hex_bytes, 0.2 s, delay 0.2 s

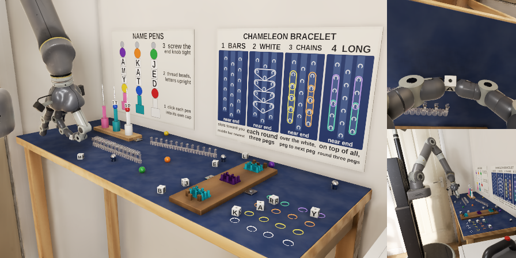R -374 308 1042, 0 98 21, -83 -12 55, 10, tips 0 -19 158, 30 108 170, 0 14 160, -30 107 170. Base. Camera 336, 0 26 97, 100 0 0

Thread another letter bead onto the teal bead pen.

8308C68157DEA0C5BAFFF800810801800800800800800800800800800800800800
